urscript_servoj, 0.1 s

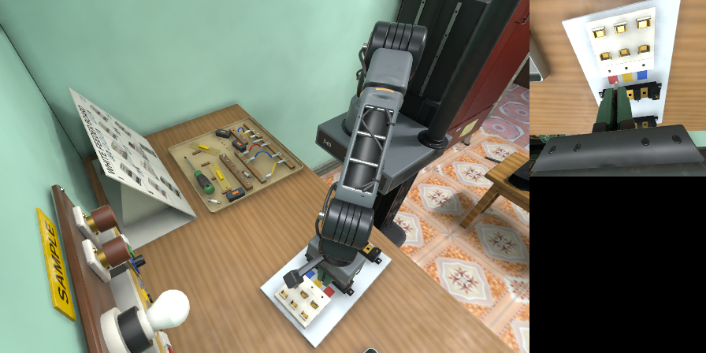R joints -33 47 78 0 55 26, 523 298 897, 0 -1 -100, 12 -99 1, 5. Torso joints 498. Base. Camera 796 447 1484, -41 -56 -72, -81 58 0
servoj([-0.5731, 0.8245, 1.3570, -0.0080, 0.9608, 0.4589])
rq_move(242)
set_torso([0.498])
set_base([0.000, 0.000, 0.0000])

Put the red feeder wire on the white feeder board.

servoj([-0.5842, 0.8649, 1.3021, -0.0082, 0.9756, 0.4702])
rq_move(243)
set_base([0.000, 0.000, 0.0003])
